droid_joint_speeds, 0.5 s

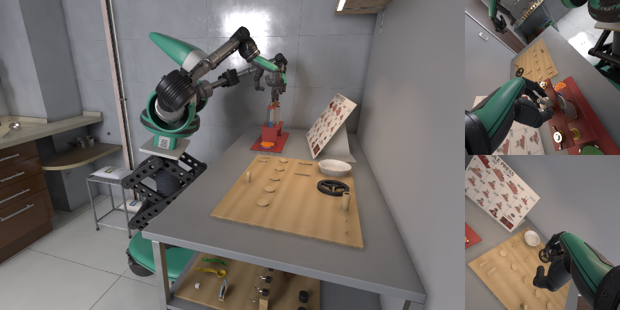R joints 151 66 -95 114 -86 90 -132, 474 -235 326, 5 0 -100, 100 1 5, 17, tips 17 24 106, 17 70 108, 6 43 74, -10 40 66, -21 39 59. L joints 125 44 -92 73 136 -92 -64, 545 172 243, 1 0 -100, 17 99 0, 18, tips 23 -30 124, 23 -71 126, 3 -56 122, -10 -43 56, -22 -42 51. Torso joints 162. Base. Camera 387 -1264 447, -5 94 -35, 100 5 0

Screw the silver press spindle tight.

[-0.01, -0.02, -0.01, -0.02, -0.01, -0.01, -0.01, 0.82, 0.000, 0.000, 0.000, 0.000, 0.000, 0.000, 0.000, 0.000, 0.000, 0.000, 0.000, 0.000, 0.000, 0.000, 0.000, -0.01, -0.02, 0.00, -0.05, 0.00, -0.01, -0.02, 0.58, -0.018, 0.019, 0.004, 0.000, -0.006, 0.000, 0.008, -0.038, 0.006, 0.000, 0.006, 0.015, -0.001, 0.003, 0.009, 0.000, -0.001, 0.000, 0.001]
